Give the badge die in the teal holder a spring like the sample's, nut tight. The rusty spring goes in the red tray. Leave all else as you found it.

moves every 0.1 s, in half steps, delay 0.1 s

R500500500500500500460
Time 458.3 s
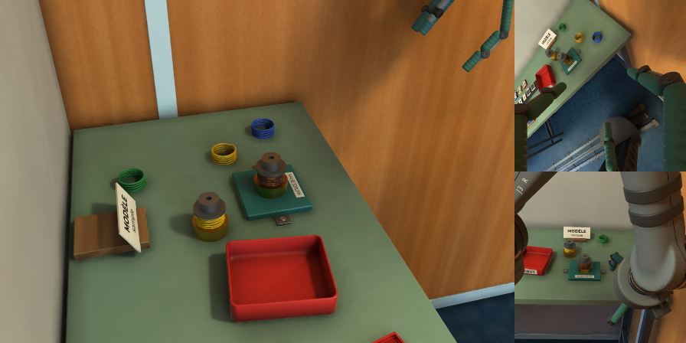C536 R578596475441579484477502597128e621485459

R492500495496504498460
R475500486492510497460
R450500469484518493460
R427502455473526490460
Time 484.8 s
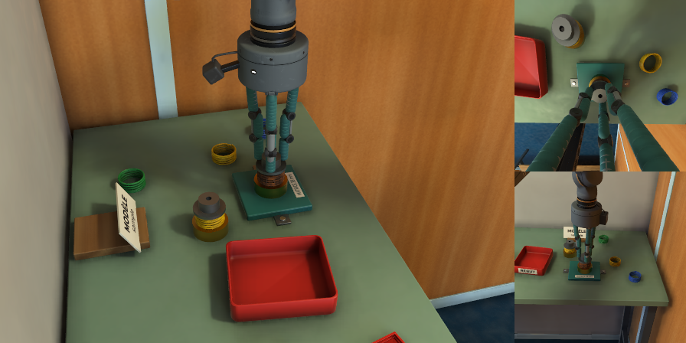C536 R506624430500600500407500536030e547510418

R502498500500390500500e507504514
R502498500500392500500
R502498502498390500500
R502498502500390500500
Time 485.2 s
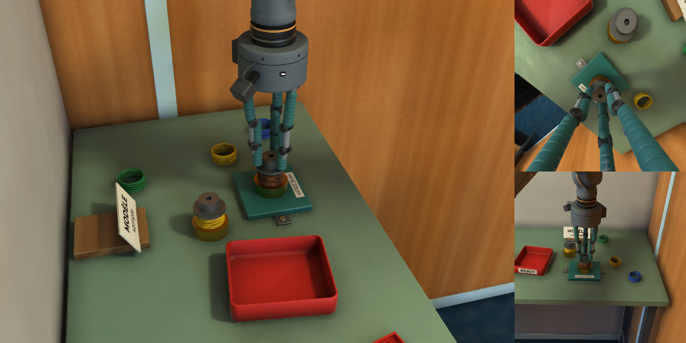C536 R506624430500600500410500456030e548510420

R502498500500390500500
R500498500500390500500
R500498500500390500500
R500498500500392500500
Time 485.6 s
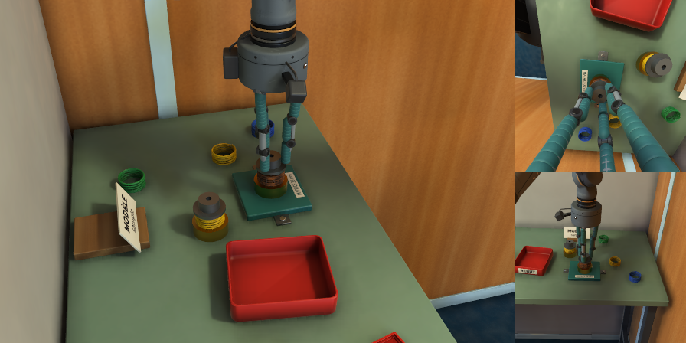C536 R506624430500600500471500404029e549511421

R500496500500392500500
R500496500500390500500
R500496500500390500500
R500496500500390500500
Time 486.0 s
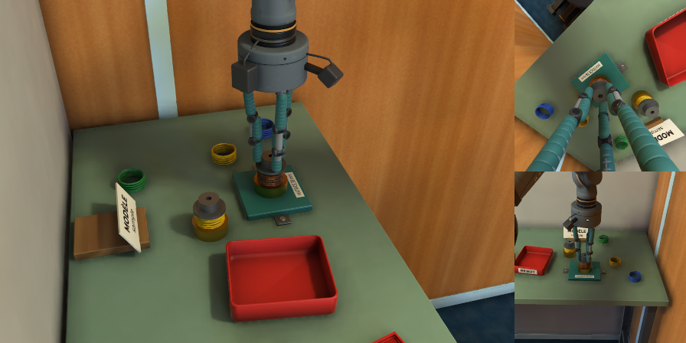C536 R506624430500600500550500413030e550511422

R500496500500388500500
R500496500500390500500
R500496500500390500500
R500496500500388500500
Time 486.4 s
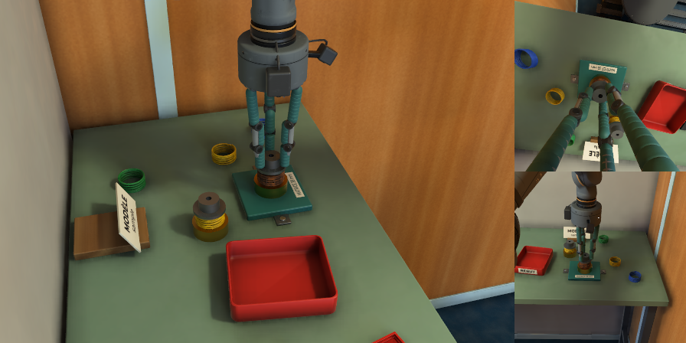C536 R506624430500600501597500478030e550512422

R502496500500390500500
R502496500500392500500
R502496500500394500500
R502496500500414500500
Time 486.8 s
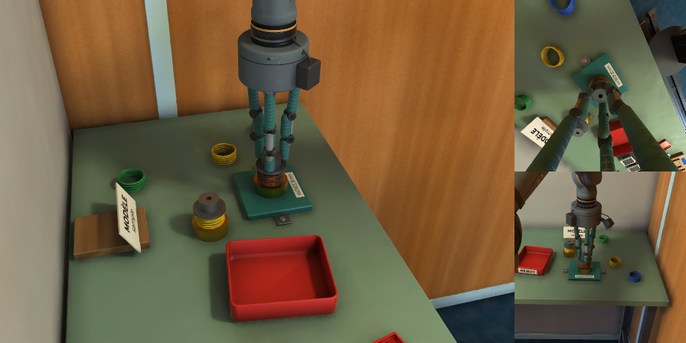C536 R506624430499600500583500556030e551512423

R502496500500442500500
R502496500500470500500
hold
R502496500500498498500
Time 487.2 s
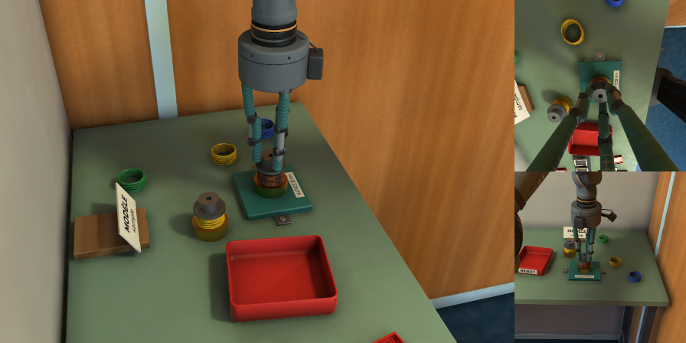C536 R505624430499600500557500582030e551512423

hold
R502496500500500500500
hold
hold
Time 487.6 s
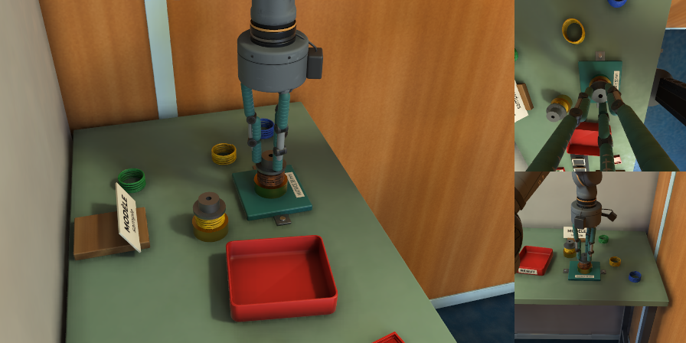C536 R505624430499600500556500583030e551512423

R502498500500516500510
R502500500500534500500
R502502500500558500500
R500502500500578500500e500504502
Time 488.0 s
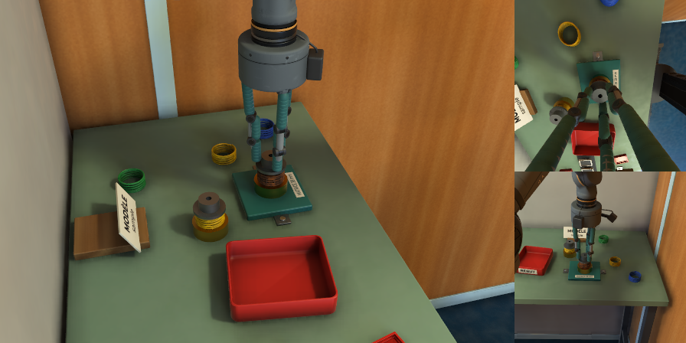C536 R506624430499600500570500571039e551512423

R500500500500594500500
R502500500500604500500
R500500498500610500500
R500500498500610500500
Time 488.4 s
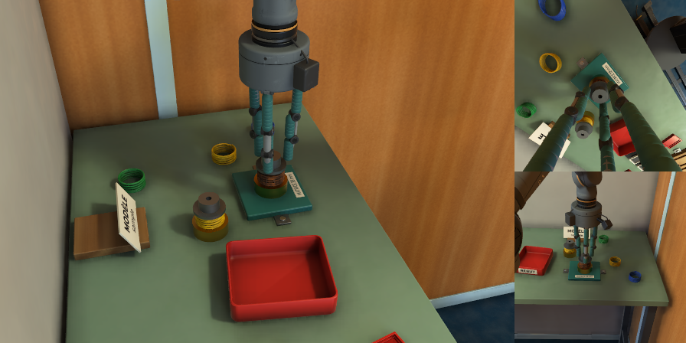C536 R506624430500600500600500508040e551512423

R500500500500610500500
R500500502500610500500
R500500500500610500500
R500500500500610500500
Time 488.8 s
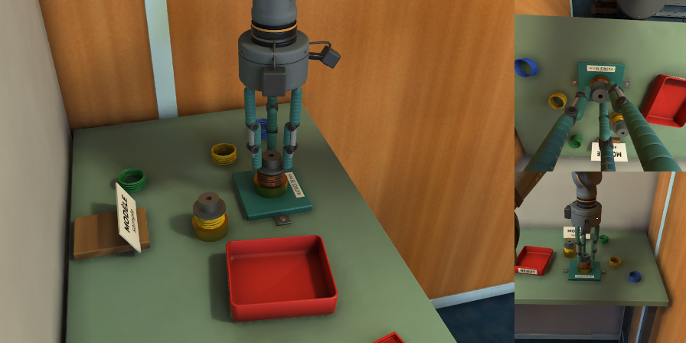C536 R506624430500600500573500432040e550511422

R500500498500608500500
R500500500500610500500
R500500500500610500500
R500500500500610498500
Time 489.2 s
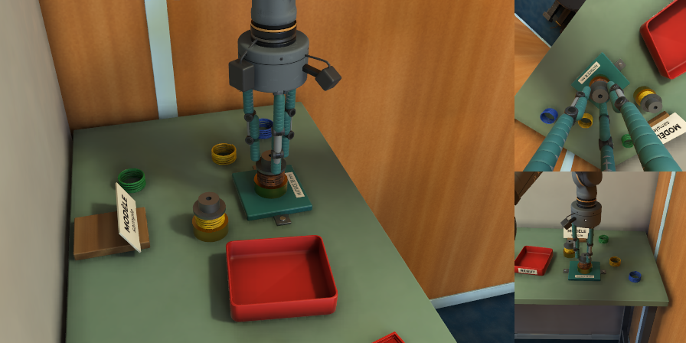C536 R506624430500600500500500400040e549511421

R500500500500610498500
R500500500502610500500
R500500500502610500500
R500500500502610500500e504498500
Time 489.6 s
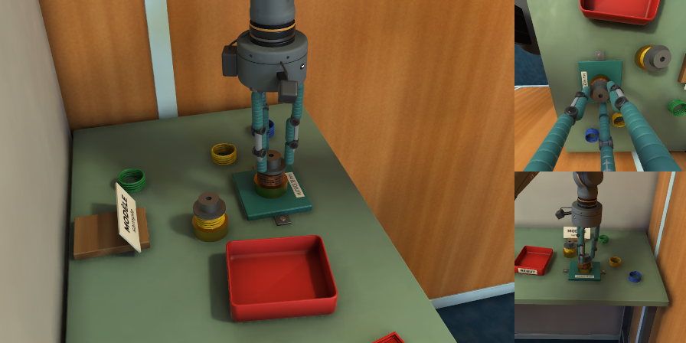C536 R506624430501600500426500432040e548510420

R498500500500610500500
R500500502500610500500
R500498500500608500500
R500500498502608500500
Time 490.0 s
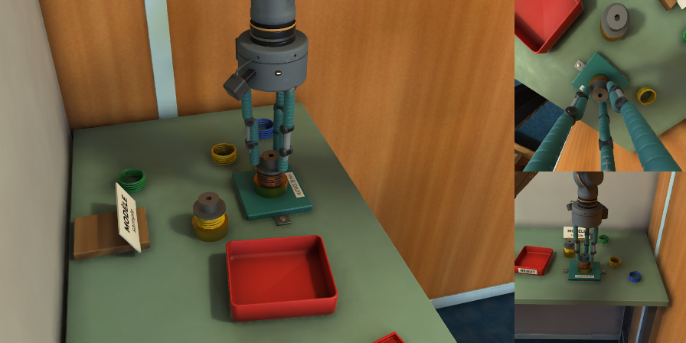C536 R506624431500600499400500508040e548510420

R500500500502610500500
R500500500502610500500
R500500500500610500500
R500500498500610500500
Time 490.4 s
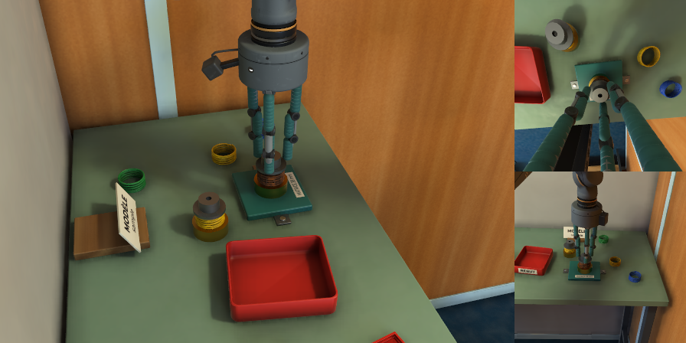C536 R506624430500600500438500578040e547510418

R500500500502610500500
R500500500502606500500
R500500500500584500500
R500500500500560500500
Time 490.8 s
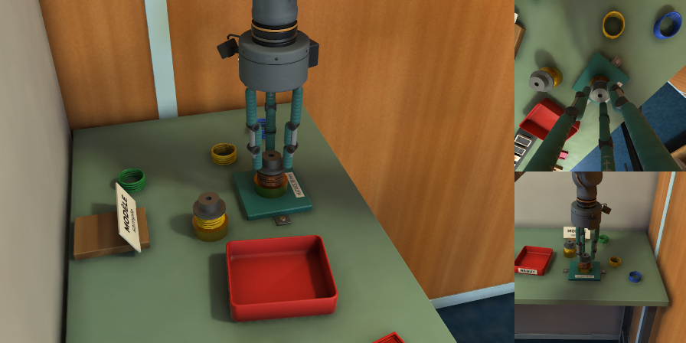C536 R506624430499600500512500599040e547509416

R500500500500532498500
hold
hold
hold
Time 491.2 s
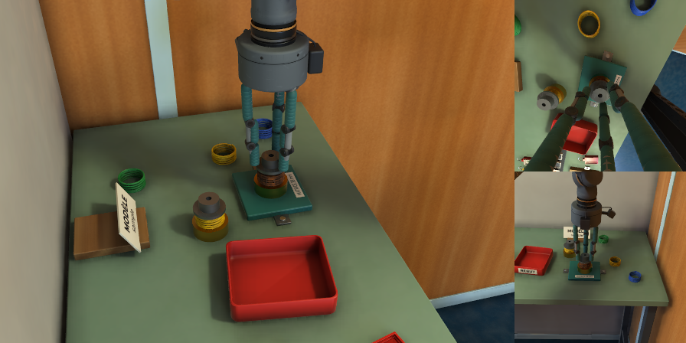C536 R506624430500600500532500595040e547510416

R500500500500484500481
R500500500500466502500
R500500502500446502500
R500500500500426500500
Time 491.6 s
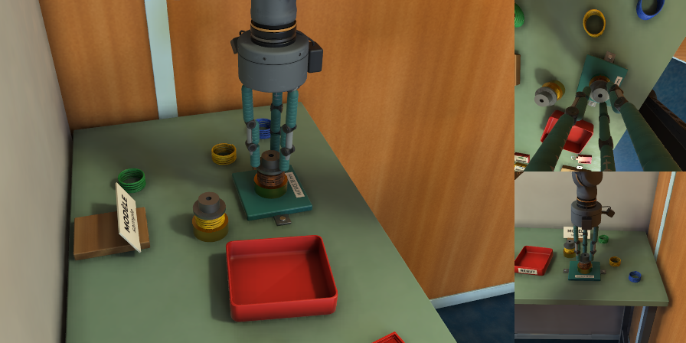C536 R506624430499600500515500599032e547509416

R500498500500410500500
R500498500500400500500
R500498498500396500500
R500498498500394500500
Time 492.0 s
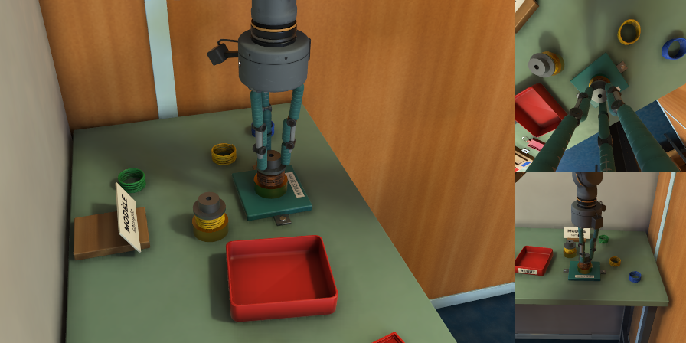C536 R506624430500600500449500586030e547509417

R502498498498394500500
R502498498498396500500
R502498498498396500500
R502498500498396500500
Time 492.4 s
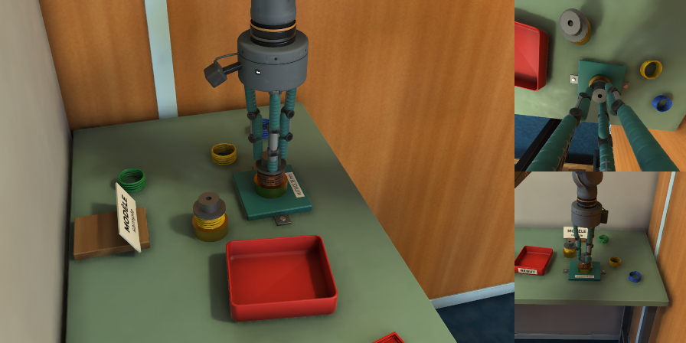C536 R506624430500600500403500525030e547510419

R502498500498396500500
R502498500500396500500
R502496500500396500500e507504512
R502496500498394498500
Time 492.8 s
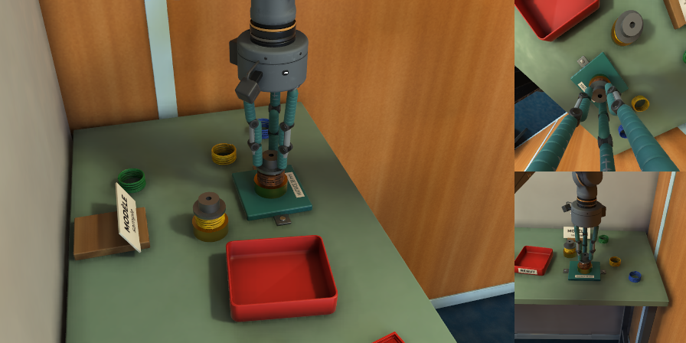C536 R505624430500600500413500450030e548510420

R502496500498394498500
R502496500500396500500
R502496500500394500500
R502496500500396500500
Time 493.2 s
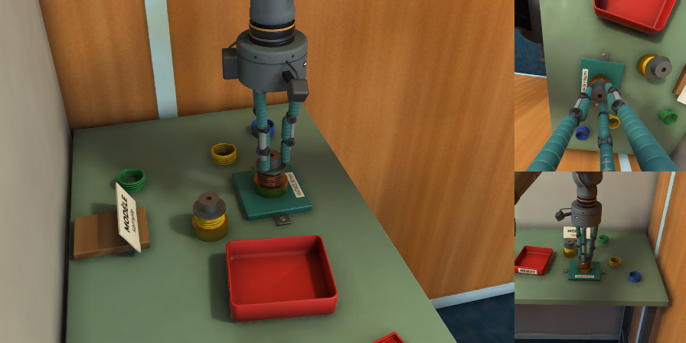C536 R506624430500600500475500403030e549511421

R502496502500396500500
R502496502500396500500
R502496502500394500500
R502496502500396500500
